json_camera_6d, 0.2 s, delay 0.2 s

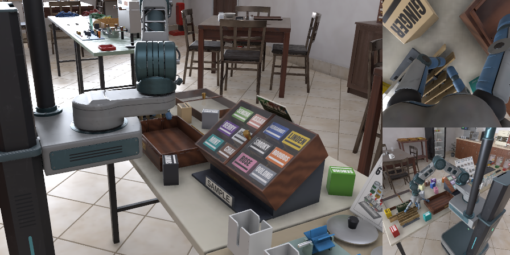R -137 -65 1646, 0 93 36, -91 15 -40, 12, tips 0 -16 158, 124 0 138, 0 16 157, -124 0 138. Base. Camera 594, 1 -93 -37
{"arm": {"position": [-0.137, -0.065, 1.646], "rotation": [0.425, 0.329, -0.843, -0.905, 0.152, -0.396], "gripper": 0.012, "thumb": [0.000, -0.016, 0.158], "index": [0.124, 0.000, 0.138], "middle": [0.000, 0.016, 0.157], "ring": [-0.124, 0.000, 0.138]}, "base": [0.000, 0.000, 0.000]}

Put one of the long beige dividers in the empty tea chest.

{"arm": {"position": [-0.137, -0.063, 1.647], "rotation": [0.424, 0.332, -0.842, -0.905, 0.154, -0.396], "gripper": 0.012, "thumb": [0.000, -0.016, 0.158], "index": [0.124, 0.000, 0.138], "middle": [0.000, 0.015, 0.158], "ring": [-0.124, 0.000, 0.138]}, "base": [0.000, 0.000, 0.000]}
